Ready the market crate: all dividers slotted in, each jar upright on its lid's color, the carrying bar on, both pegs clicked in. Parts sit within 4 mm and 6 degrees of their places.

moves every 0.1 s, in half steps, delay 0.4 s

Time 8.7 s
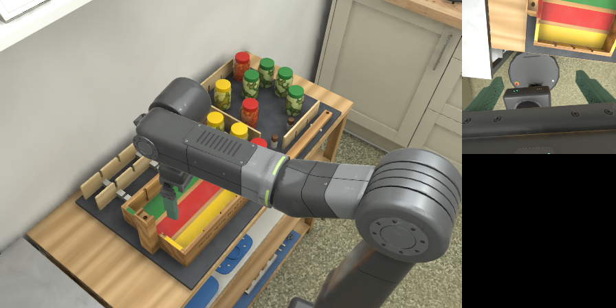C550 R483687384500600500542500591110e553609327

hold
B500497500
B499489500
R502500501 B499477500
B499465500
B498456500
B497448500
B497441500
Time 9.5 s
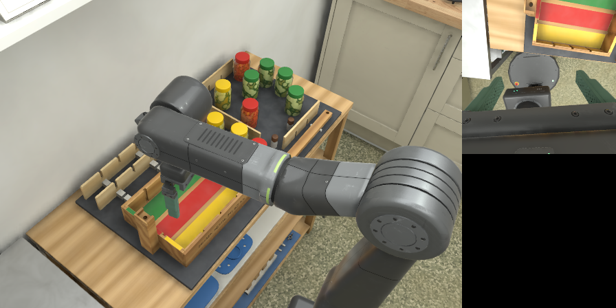C550 R484687386500600500542500591110e554609328

B497437500
B497434499
B497434499
B497435500
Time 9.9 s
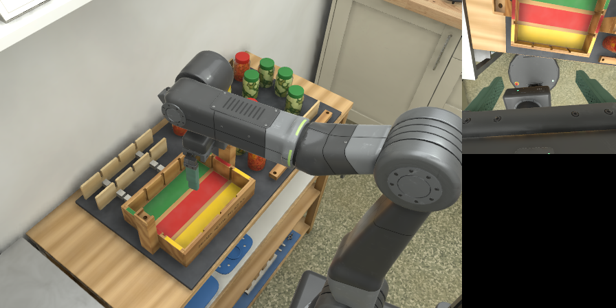C550 R494687404500600500542500591110e562609344

B497439500
B498445500
B498453500
B498462500
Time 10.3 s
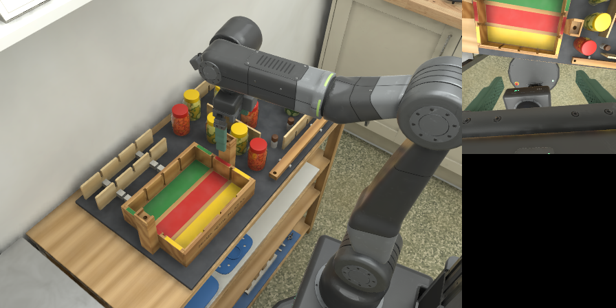C550 R507687430500600500542500591110e575609369

B498472500
B499483500
hold
hold
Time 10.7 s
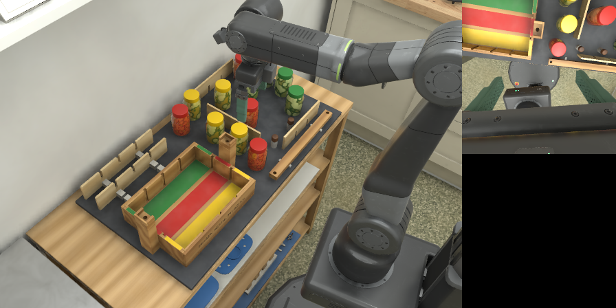C550 R517687450500600500542500591110e586609391

hold
hold
hold
hold
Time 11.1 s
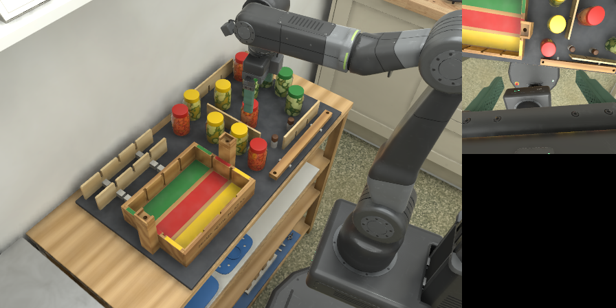C550 R520687455500600500542500591110e590609398

hold
R477514502500488500460
R453528504500474500460
R436538508500466500460
R434540508500462500460
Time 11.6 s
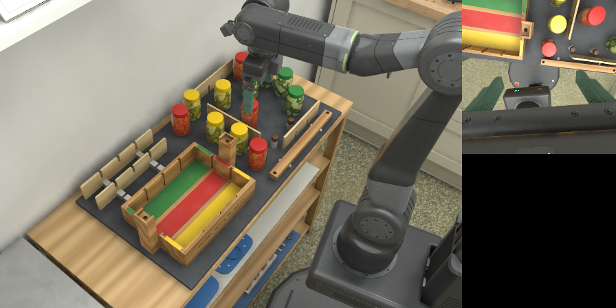C550 R520687455500600500542500591110e590609398

R432542507500462500460
R430542506502462501466
R432542507501462503500
R432542507499462502500
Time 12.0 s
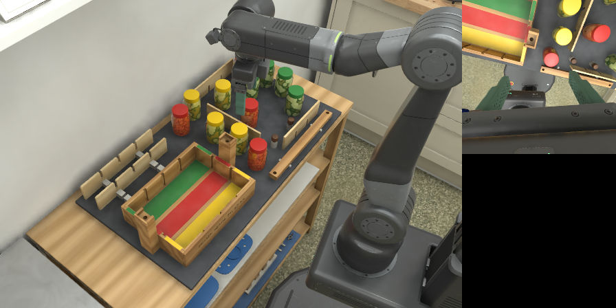C550 R512692456500600500527500596078e583610402

R432542507500462500500
R432542507502462501500
R433540506501462503500
R433540506499462502500
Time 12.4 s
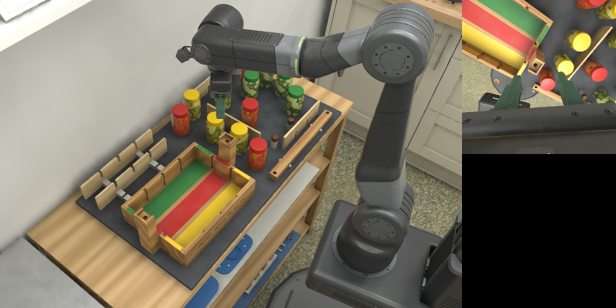C550 R495702458500600500495500600036e565613409

R432540507500462500500
R432542507502462501500
R433540506501462503500
R435540507499462502500
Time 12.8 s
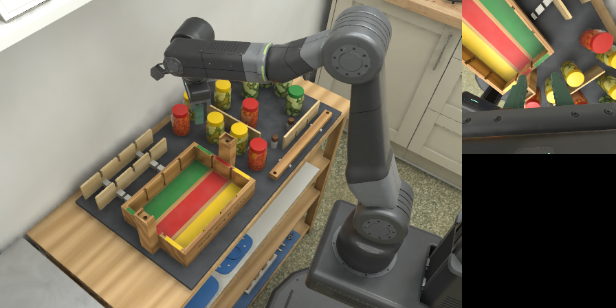C550 R482710459500600500470500595036e554617412

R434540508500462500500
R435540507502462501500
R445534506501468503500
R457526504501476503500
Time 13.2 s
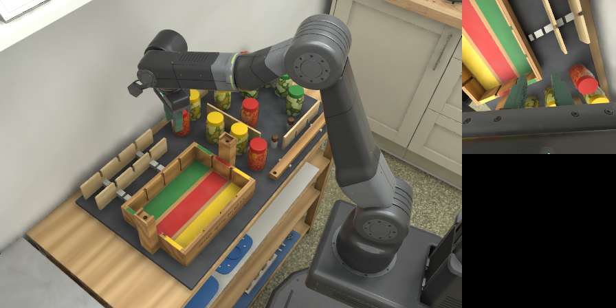C550 R466720461500600500444500583036e539625416

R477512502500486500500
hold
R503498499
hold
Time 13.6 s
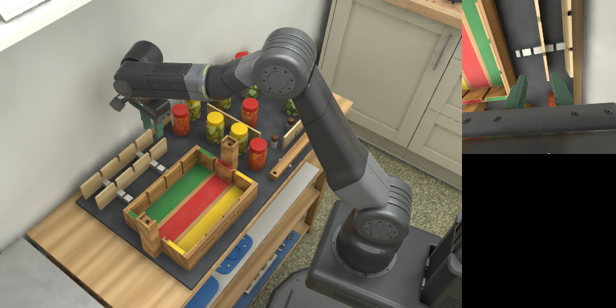C550 R452728462500600500424500565036e527634419

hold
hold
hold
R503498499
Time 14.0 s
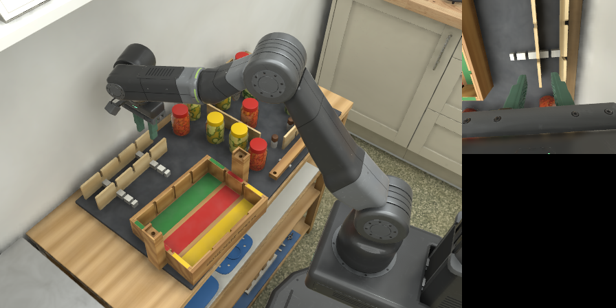C550 R449730463501600500420500560036e524637420

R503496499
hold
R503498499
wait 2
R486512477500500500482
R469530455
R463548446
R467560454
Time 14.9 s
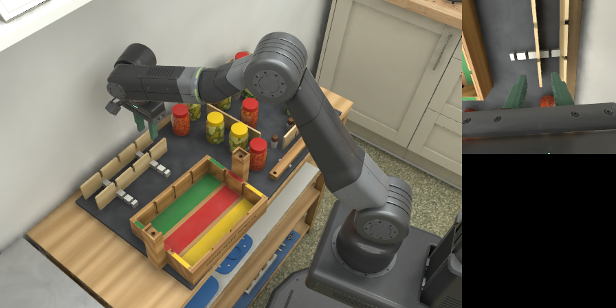C550 R450730463500600500420500560036e524636420

R480564471501500503500
R494560487
R500548496
R501538498
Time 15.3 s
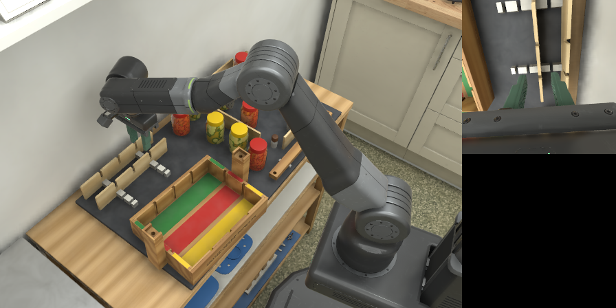C550 R444736455501600500420501560035e520640417

R502520501
hold
R503498499
R503498499500500500482
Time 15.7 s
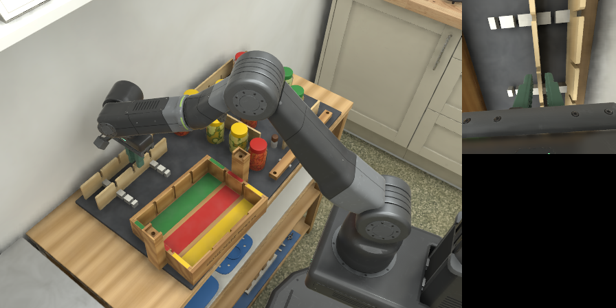C550 R441749451500600500420500560018e514645416

hold
hold
hold
hold
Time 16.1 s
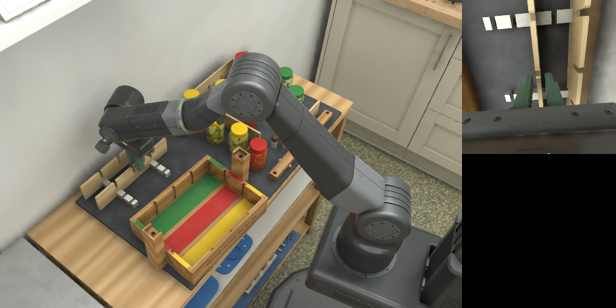C550 R441752451500600500420500560018e514646416

hold
R501476498
R503450499
R504422498
R510408495
R533420478500502500500
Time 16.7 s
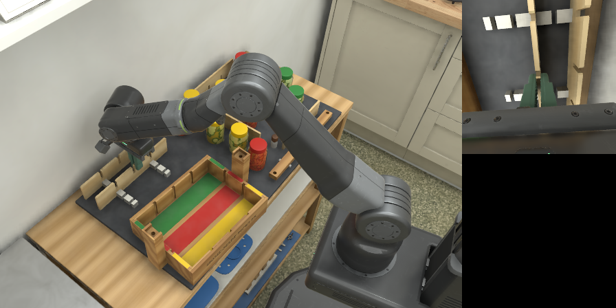C550 R441751451500600500420500560005e514645416

R561446458500504500500
R579476445498504499500
R586496440498504499500
R587506439500504500500
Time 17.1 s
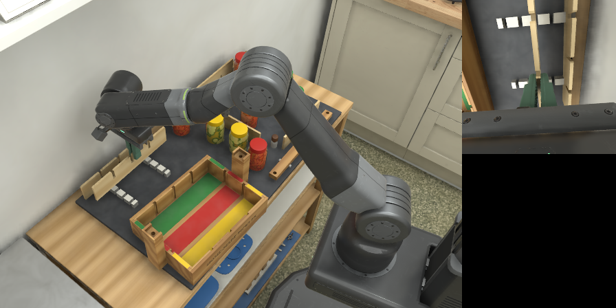C550 R442737451500600500420499560005e519640415

R589506440500504500500
R590506438498504499500
R586506440498504499500
R574504449500504500500
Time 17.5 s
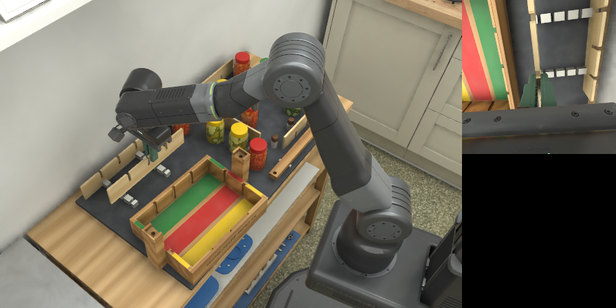C550 R457731440500600500422500562005e533628409

R556504462
R531502479
hold
hold
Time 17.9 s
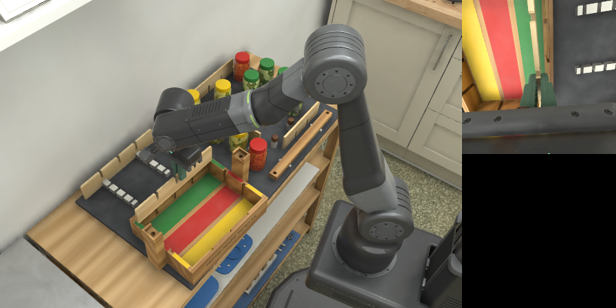C550 R476732427499600500424500564005e547619402

hold
R502498501500502500500
hold
R503498499500500500500
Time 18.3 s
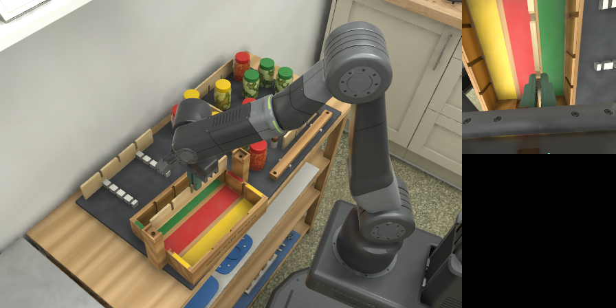C550 R483733422499600500424499565005e553617400

hold
hold
hold
R500504500
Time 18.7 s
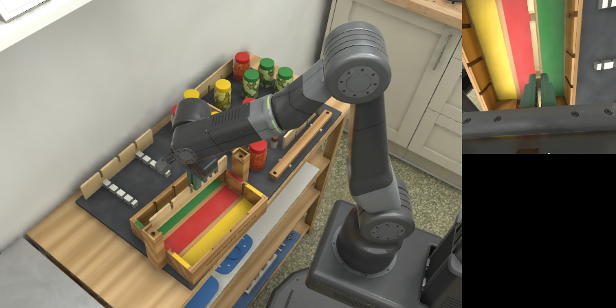C550 R483733422500600500425500566005e553617400

R500508500
R500510500
R503508499
R503506499
R503506499
hold
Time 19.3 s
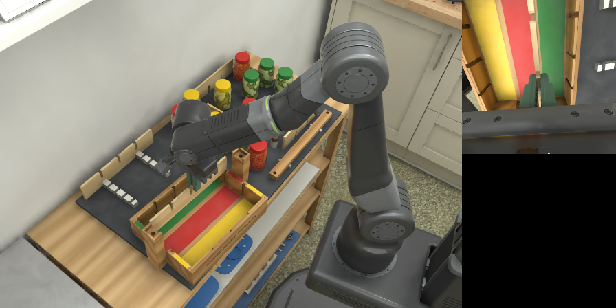C550 R483734422500600500425500566005e552617400

hold
hold
R502518501
R502538501
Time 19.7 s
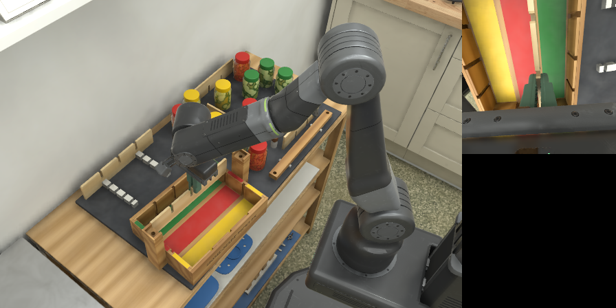C550 R483736422500600500425500566005e551617400

R500548500
R500544500
R503536499
R503524499
R503514499
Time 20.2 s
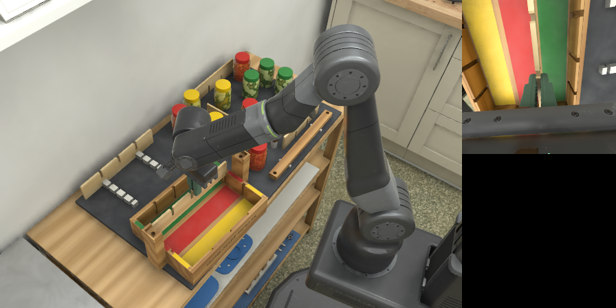C550 R483742422500600500425500566005e546620401

R502504501502500501513
R502500501
R503500499500500500500
hold
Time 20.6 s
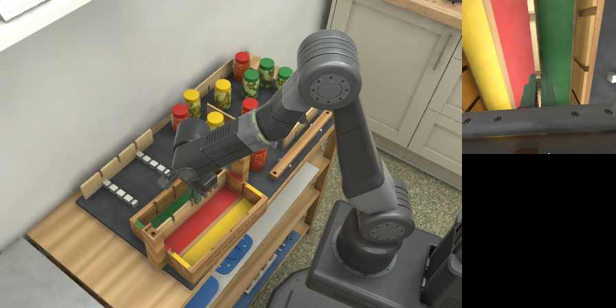C550 R483748422500600500425500566005e542621401

hold
hold
R500462500
R497426505500500500518
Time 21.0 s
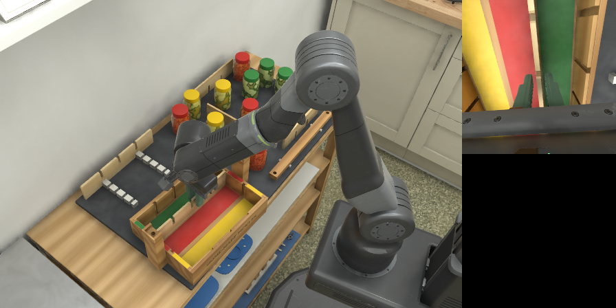C550 R483749422500600501425499566018e542622401

R484414523
R463428545502498501500
R443456566502496501500
R431482577502496504500
R427494584502496504500
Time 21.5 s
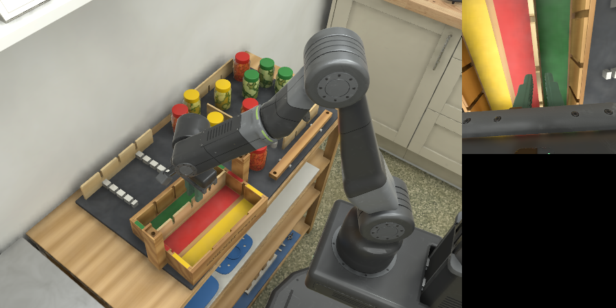C550 R483739423500600501425499566020e549618401

R427496584
R428496582503496502500
R428496582502496504500
R428496582502496504500
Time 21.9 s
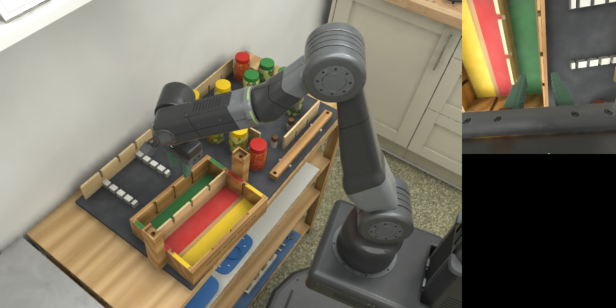C550 R471731435498600501423498564036e544621405

R431496582502496504500
R441496569
R454496552502498504500
R476498527
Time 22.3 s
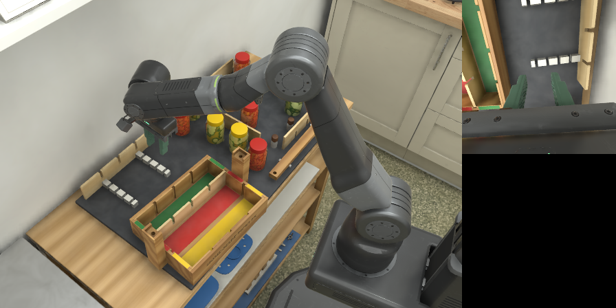C550 R455730453497600503421496562036e531630414

hold
R501498498502500501500
R501498498
hold
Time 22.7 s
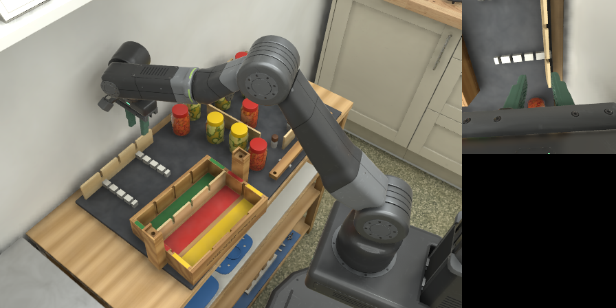C550 R442730468495600503420494560036e521640422

hold
R482512480500500500490
R461528460498500499500
R455548451
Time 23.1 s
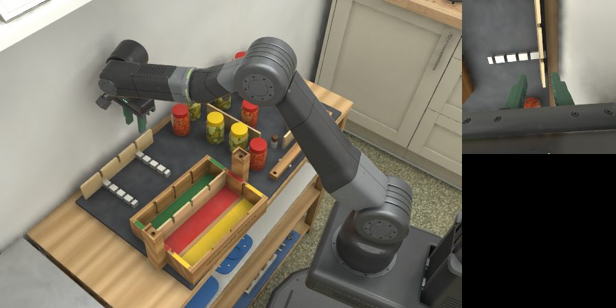C550 R441730469494600504420493560036e520641422

R462560458499500497500
R478562475
R489560491
R497550501499500502500
R502538501
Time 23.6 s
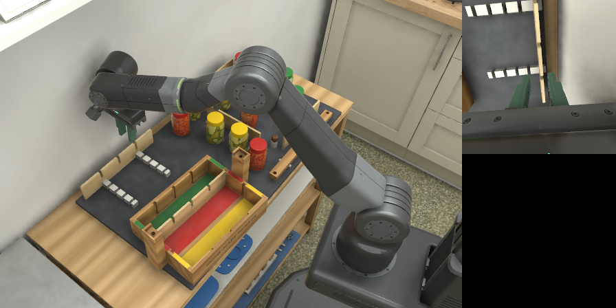C550 R434736462495600504420494560026e515646420

R501518503
hold
hold
R500498500500500500474
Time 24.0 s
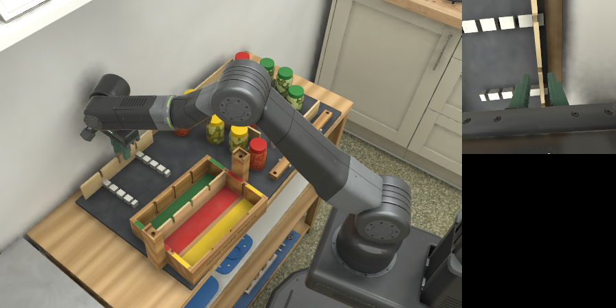C550 R430749459496600503420495560026e509652420

hold
R503500499
hold
hold
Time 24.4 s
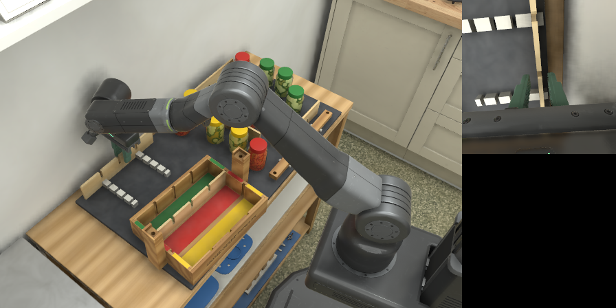C550 R430752460496600503420495560026e508654420

hold
hold
hold
R503476499
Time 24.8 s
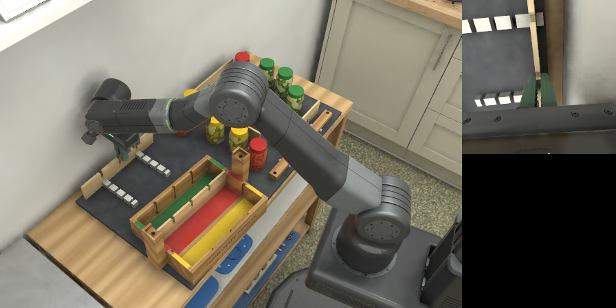C550 R430752459496600503420495560005e508654420

R504452498
R507424497
R509406494
R516400489
R529406480
R547420466498502499500
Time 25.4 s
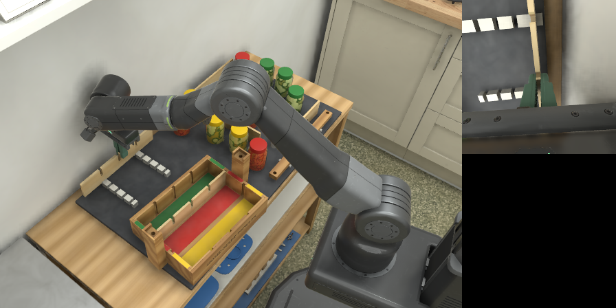C550 R430747459496600503420495560005e509652420

R564436453
R577456444499502497500
R582470440499504497500
R583480438
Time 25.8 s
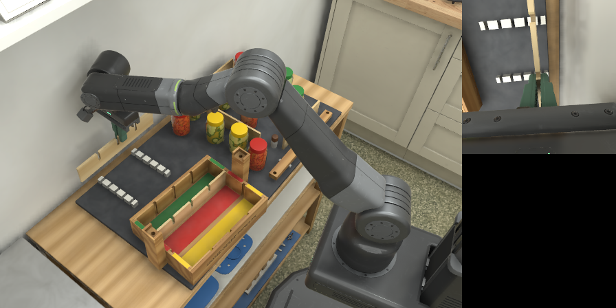C550 R434727457496600503420495560005e517642417

R584484437498502499500
R586488438497502498500
R586488438498504496500
R584488439
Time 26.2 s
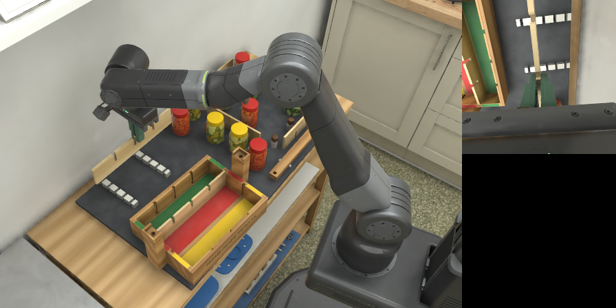C550 R449717446497600503421496562005e532628410

R586488438498502499500
R586488438497502498500
R584490439
R582506440499502497500
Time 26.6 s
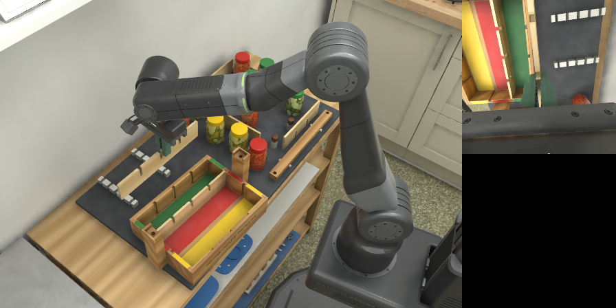C550 R467714432498600502423497563005e549619403

R573528446499504497500
R544560466
R518584485
R504584498498500499500
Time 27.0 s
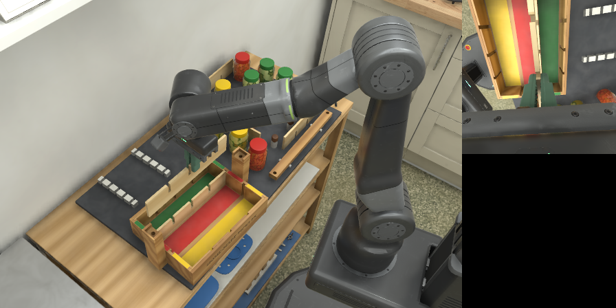C550 R485712419499600501423498564005e566612398

R502564501
R502534501
hold
hold
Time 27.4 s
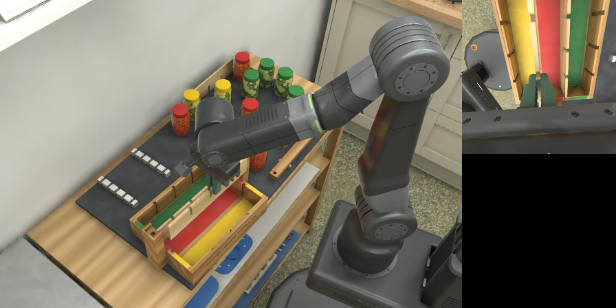C550 R496727411500600501425500566005e566612396

hold
hold
hold
hold
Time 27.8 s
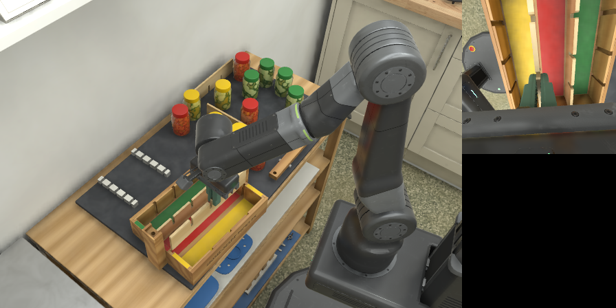C550 R496733411500600500425500566005e563613396

R501504498
R501510498
R502510501
R502508501
R502508501
R500506500
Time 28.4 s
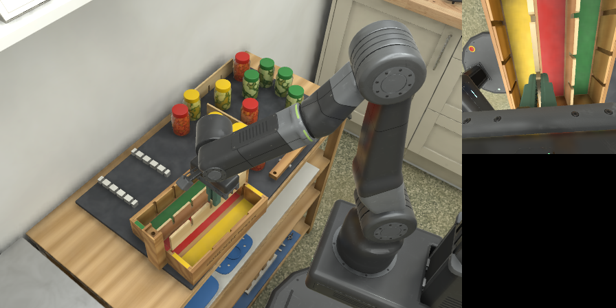C550 R496734411500600500425500566005e563613396

R502504501
R503500499
hold
hold
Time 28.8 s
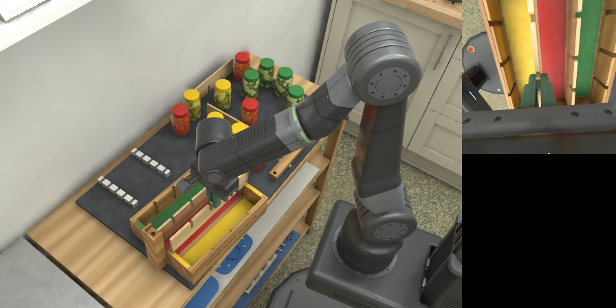C550 R496736411500600500425500566005e561614396

R500518500
R500538500
R500548500
R502544501
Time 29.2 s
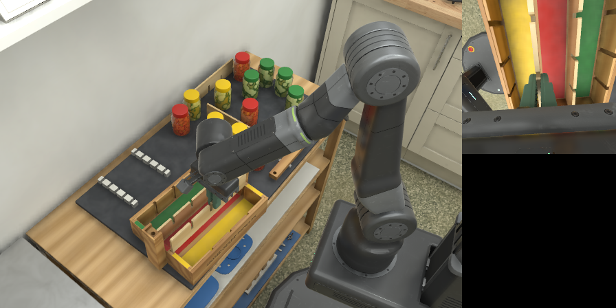C550 R496736411500600500425500566005e561614396

R502536501
R502526501
R503514499
R503504499500500500513
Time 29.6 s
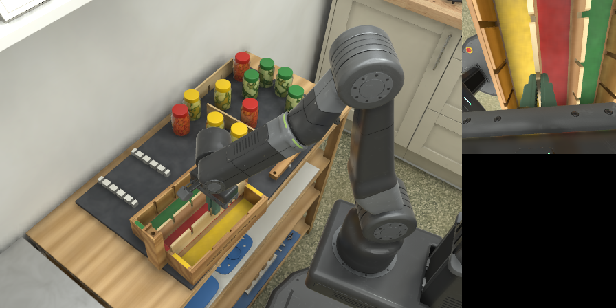C550 R496746411500600500425500566005e553616396

R502500501
hold
hold
hold
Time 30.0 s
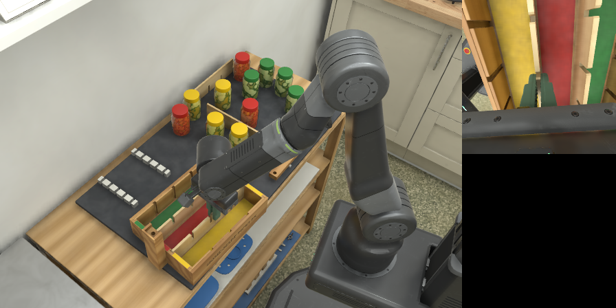C550 R496749411500600500425500566005e550618396

hold
R501462498
R502424501502500501518
R506402506
R513400513
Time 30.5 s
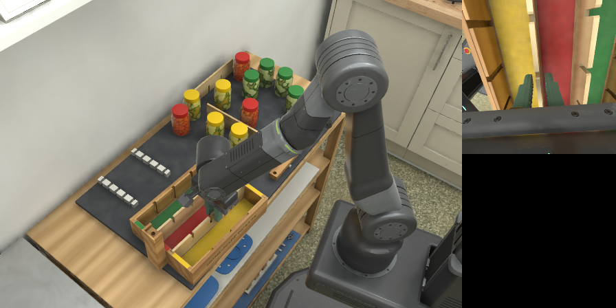C550 R496749411500600500425500566018e550618396

R527408533
R542424554498498499500
R555448571
R562472583
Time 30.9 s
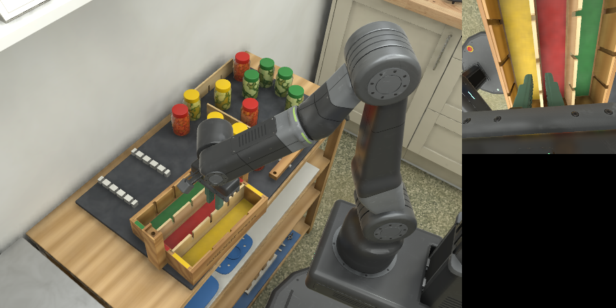C550 R497731412500600501425499566019e566612396

R566492588
R566504588501498498500
R567508586
R569508587502498501500
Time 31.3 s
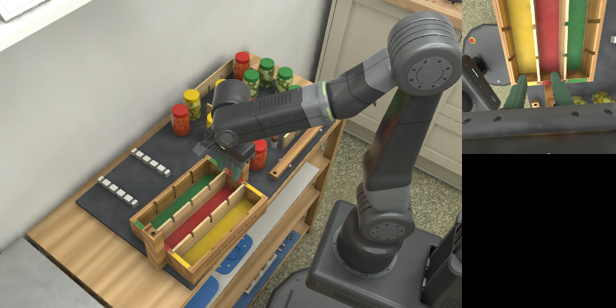C550 R506719424500600500424500565036e578610398

R567510589502498501500
R567510589501498498500
R566510588
R566510588501498498500
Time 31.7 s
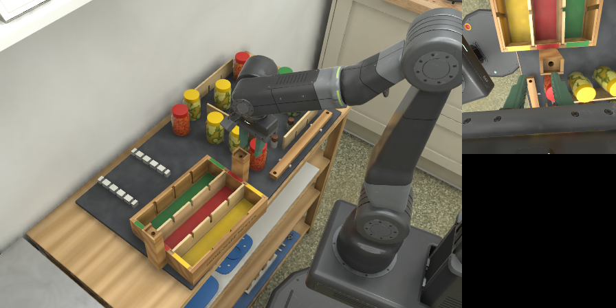C550 R519719443500600500423500564036e583610400

R567510589
R567508589503498499500
R567508589
R567510589501498498500
